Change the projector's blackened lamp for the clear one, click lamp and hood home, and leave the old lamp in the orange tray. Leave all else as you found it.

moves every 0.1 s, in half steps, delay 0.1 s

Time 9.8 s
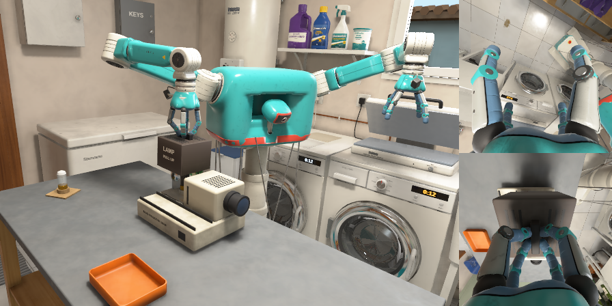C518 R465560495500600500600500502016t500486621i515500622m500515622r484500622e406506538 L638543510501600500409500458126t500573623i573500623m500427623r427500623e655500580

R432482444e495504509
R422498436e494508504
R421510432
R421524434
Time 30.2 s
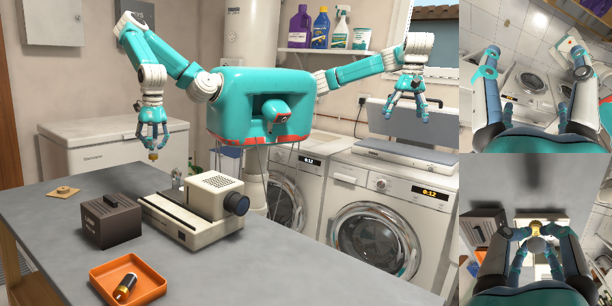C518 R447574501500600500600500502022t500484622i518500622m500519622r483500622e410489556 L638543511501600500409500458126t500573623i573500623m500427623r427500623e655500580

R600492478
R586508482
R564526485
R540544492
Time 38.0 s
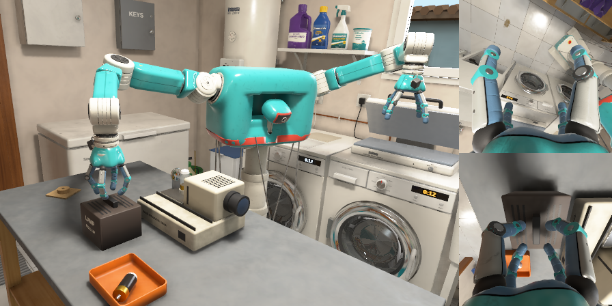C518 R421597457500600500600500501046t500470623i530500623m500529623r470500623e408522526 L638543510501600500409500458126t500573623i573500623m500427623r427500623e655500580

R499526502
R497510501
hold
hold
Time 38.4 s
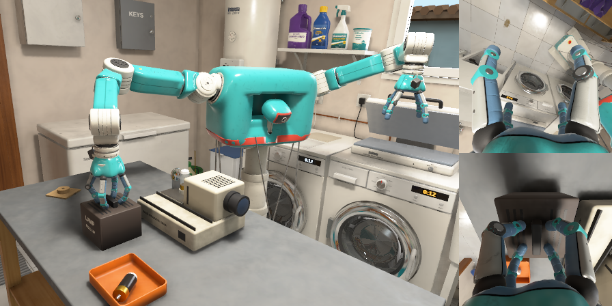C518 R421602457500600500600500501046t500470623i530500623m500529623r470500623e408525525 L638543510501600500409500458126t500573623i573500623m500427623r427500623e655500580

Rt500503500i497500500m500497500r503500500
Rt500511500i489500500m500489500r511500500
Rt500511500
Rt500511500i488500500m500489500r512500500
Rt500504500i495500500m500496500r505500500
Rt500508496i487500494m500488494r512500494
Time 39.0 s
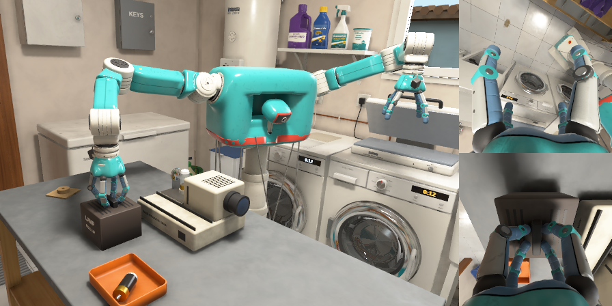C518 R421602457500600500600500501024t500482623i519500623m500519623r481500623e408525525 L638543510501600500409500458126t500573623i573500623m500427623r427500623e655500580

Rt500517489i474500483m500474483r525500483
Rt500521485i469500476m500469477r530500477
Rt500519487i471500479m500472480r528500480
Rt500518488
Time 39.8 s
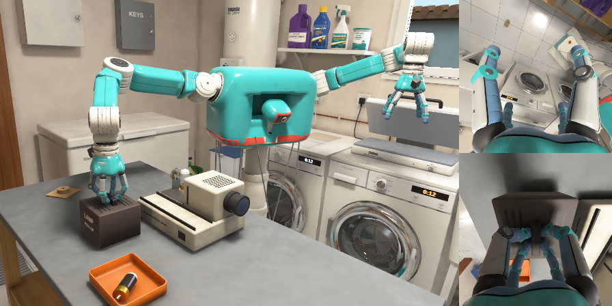C518 R421598457500600500600500501017t500486621i516500621m500516621r485500621e408523525 L638543510501600500409500458126t500573623i573500623m500427623r427500623e655500580

R501410503t500519487i470500477m500470478r529500478
R501414503t500522485i467500473m500467474r532500474
R503428505t500524482i464500468m500464469r535500469
R517436518t500525480i463500465m500463466r537500466
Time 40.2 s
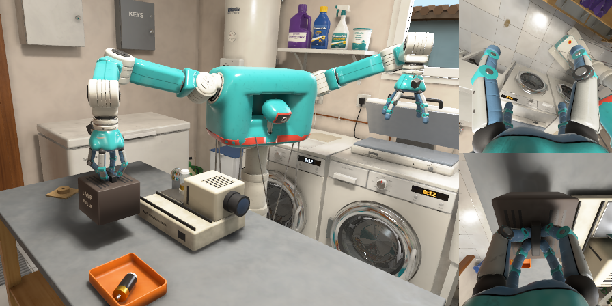C518 R422581457500600500600500501017t500486620i516500621m500516621r485500621e408516528 L638543510501600500409500458126t500573623i573500623m500427623r427500623e655500580

R536438533
R552438547t500525481
R563438557
R570440563
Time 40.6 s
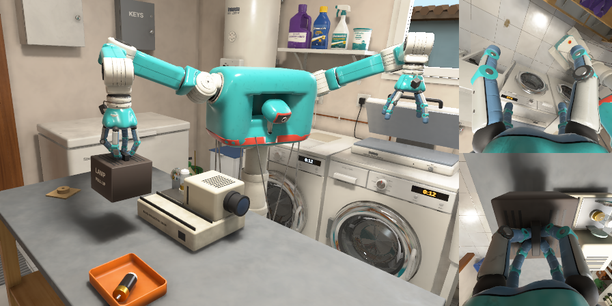C518 R432568466500600500600500501016t500486620i516500621m500516621r485500621e408507534 L638543510501600500409500458126t500573623i573500623m500427623r427500623e655500580

R572444564
R573454566
R576462569e499482523
R580474570501498498500e498492514
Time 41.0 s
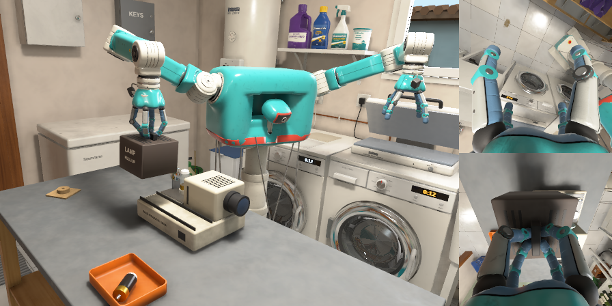C518 R449558481499600500600501501016t500486620i516500621m500516621r485500621e408499541 L638543510501600500409500458126t500573623i573500623m500427623r427500623e655500580

R578486570e501496504
R571494565
R562500556
R541508537
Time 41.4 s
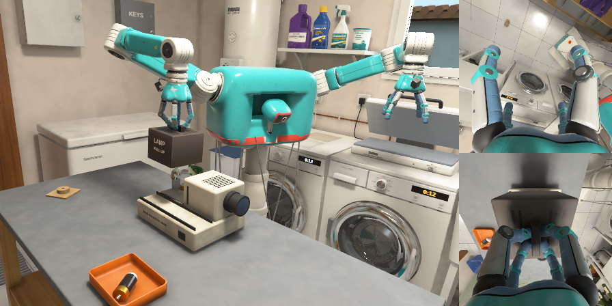C518 R464557495499600500600501502016t500486620i516500621m500516621r485500621e408500541 L638543510501600500409500458126t500573623i573500623m500427623r427500623e656500580

R521514520
R508510509
hold
R499496502
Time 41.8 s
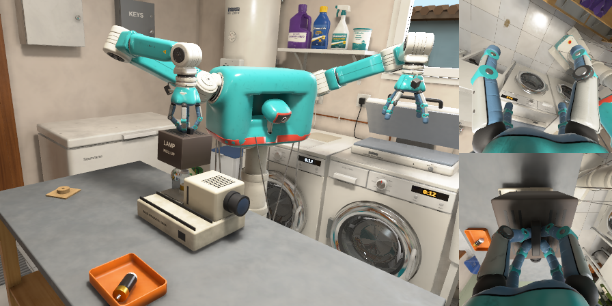C518 R467560497500600500600500502016t500486620i516500621m500516621r485500621e408501539 L638543510501600500409500458126t500573623i573500623m500427623r427500623e656500580

hold
R500498500
R499514502501500496500t500524482m500463465
R497532503502500494500
R497552503
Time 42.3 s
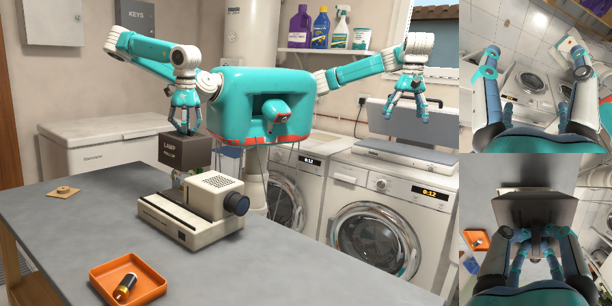C518 R467563497502600501600498502016t500486620i516500621m500516621r485500621e408500540 L638543510501600500409500458126t500573623i573500623m500427623r427500623e656500580

R499566504
R499570502
R500566500
R501550503
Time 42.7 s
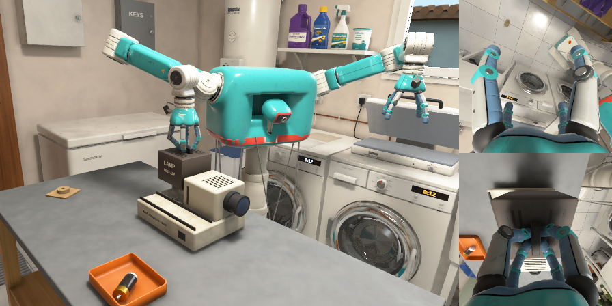C518 R467579497503600502600497502016t500486620i516500621m500516621r485500621e408504536 L638543510501600500409500458126t500573623i573500623m500427623r427500623e656500580

R499532502
R500514500
hold
hold
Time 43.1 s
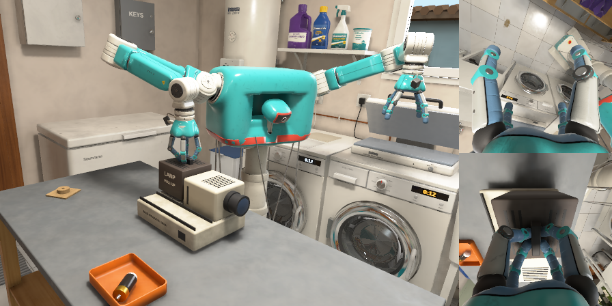C518 R467583497503600502600497502016t500486620i516500621m500516621r485500621e408507534 L638543510501600500409500458126t500573623i573500623m500427623r427500623e656500580

R499496502
hold
R499500502
R499504502
R499508502
R499508502
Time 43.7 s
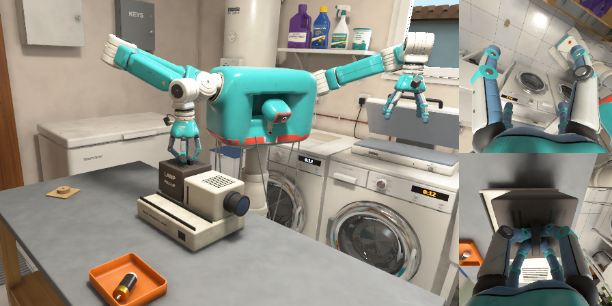C518 R467584497503600501600497502016t500486620i516500621m500516621r485500621e408507533 L638543510501600500409500458126t500573623i573500623m500427623r427500623e656500580

R499508502t500523483i462501465r537501467
R499508502
R499508502
R499512502
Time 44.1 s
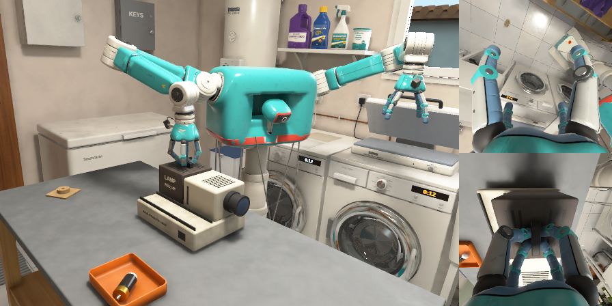C518 R467586497503600501600497502016t500486620i516500621m500516621r485500621e408508533 L638543510501600500409500458126t500573623i573500623m500427623r427500623e656500580

R499516502
R497520503
R497524503t500525480i463500466m500463466r537500466
R499528504
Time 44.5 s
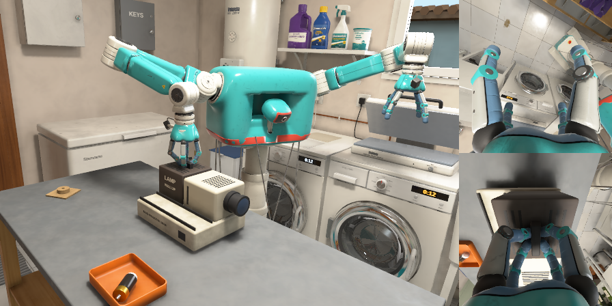C518 R467587497503600500600497502017t500486620i516500621m500516621r485500621e407508533 L638543511501600500409500458126t500573623i573500623m500427623r427500623e656500580

R499498502502500501500
hold
hold
R499498502
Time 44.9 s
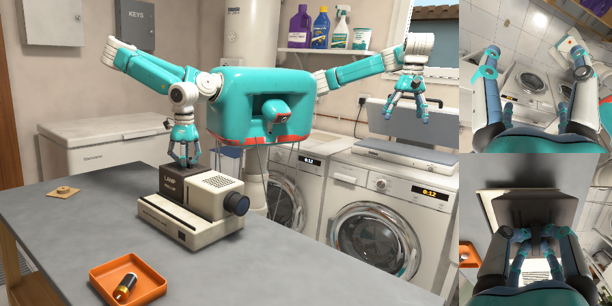C518 R467587497503600501600497502016t500486620i516500621m500516621r485500621e407508533 L638543510501600500409501458126t500573623i573500623m500427623r427500623e656500580

hold
hold
R499496504
R499494504501500503500
R499492504
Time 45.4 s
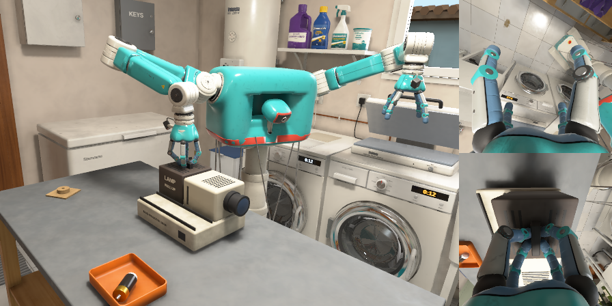C518 R467587497503600501600497502016t500486620i516500621m500516621r485500621e407508533 L638543510501600500409500458126t500573623i573500623m500427623r427500623e655500580

hold
hold
R499492504500500500500t500520486i469500476m500469477r530500477
R499490504t500507496i488500494m500488494r512500494
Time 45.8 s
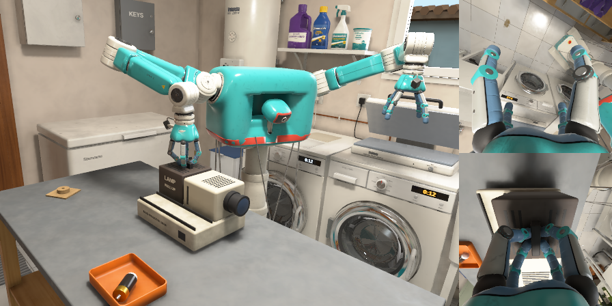C518 R467587497503600502600497502017t500486620i516500621m500516621r485500621e408508533 L638543510501600500409500458126t500573623i573500623m500427623r427500623e656500580

R499488504t500499500i501500500m500501500r499500500
R499486504t500498500i502500500m500502500r498500500
R499484504t500497500i503500500m500503500r497500500
R499482502t500497500i504500500m500504500r496500500
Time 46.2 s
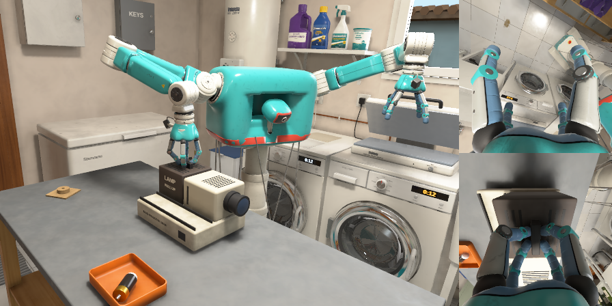C518 R467585497503600502600497502023t500482621i518500622m500519622r482500621e408507534 L638543510501600500409500458126t500573623i573500623m500427623r427500623e656500580

R501474503t500486501i515500501m500514501r485500501
R502460501t500473501i523500501m500522501r475500501
R500438500t500477501m500520501r479500501
R500420500t500487501
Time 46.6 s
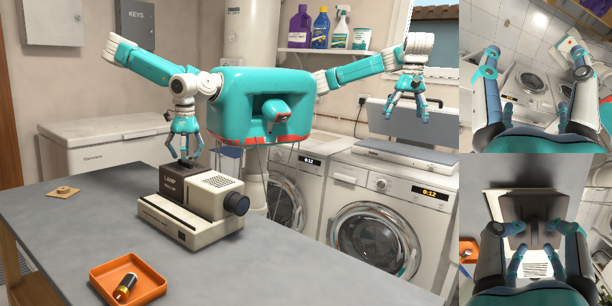C518 R467579497503600502600497502054t500465622i533500623m500533623r467500623e408505535 L638543510501600500409500458126t500573623i573500623m500427623r427500623e656500580

R501416503m500507500
R499422502i503500500
R500440500
R500460500
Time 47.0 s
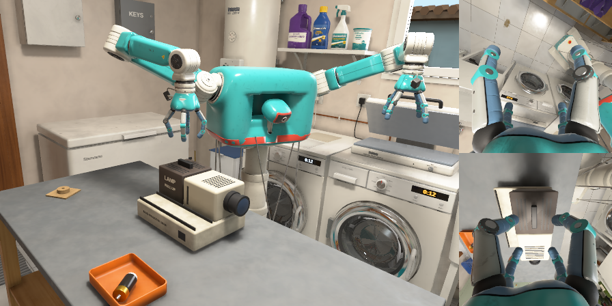C518 R467561497503600501600497502071t500457623i542500623m500542623r458500623e408500540 L638543511501600500409500458126t500573623i573500623m500427623r427500623e656500580

R500480500
hold
R499498502
hold
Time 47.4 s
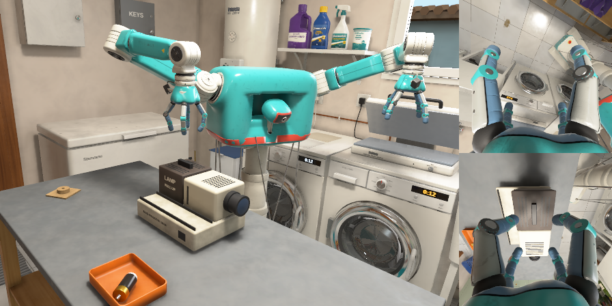C518 R467559497503600502600497502072t500457623i542500623m500542623r458500623e408500540 L638543510501600500409500458126t500573623i573500623m500427623r427500623e656500580

hold
hold
hold
hold
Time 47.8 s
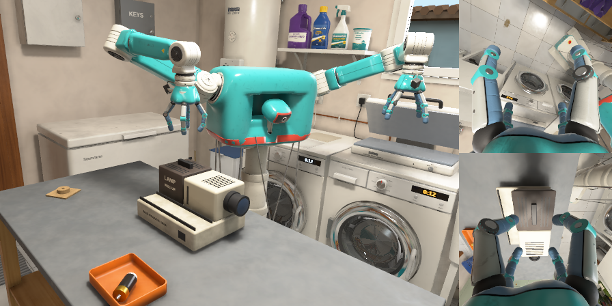C518 R467559497503600502600497502072t500457623i542500623m500542623r458500623e408500540 L638543510501600500409500458126t500573623i573500623m500427623r427500623e656500580

hold
hold
hold
hold
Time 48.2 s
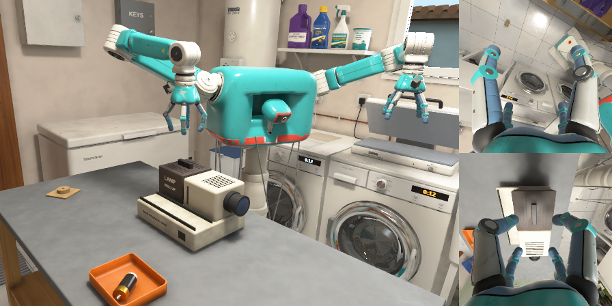C518 R467559497503600502600497502072t500457623i542500623m500542623r458500623e408500540 L638543510501600500409500458126t500573623i573500623m500427623r427500623e656500580

done
